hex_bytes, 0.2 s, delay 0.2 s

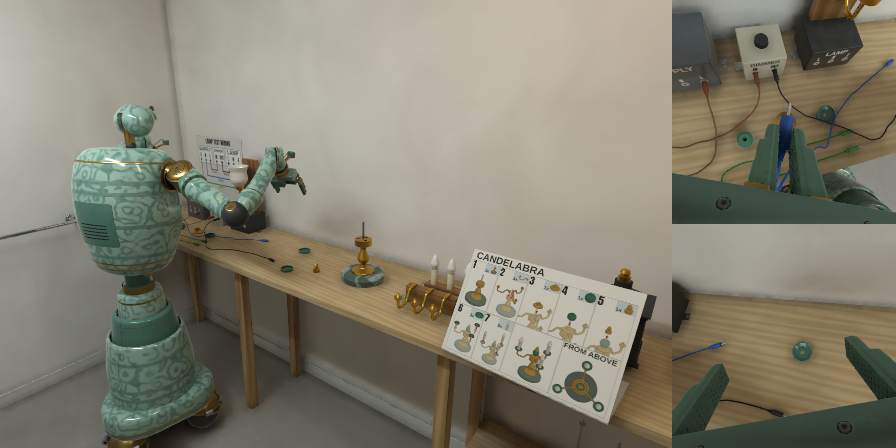R -194 421 1765, 21 77 60, 94 1 -34, 110. L -819 417 2131, 53 81 25, 43 -1 -90, 11. Base. Camera 726, 0 31 95, 100 1 0

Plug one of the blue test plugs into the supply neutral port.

800800800800800800000800800800800800800FFF800800800
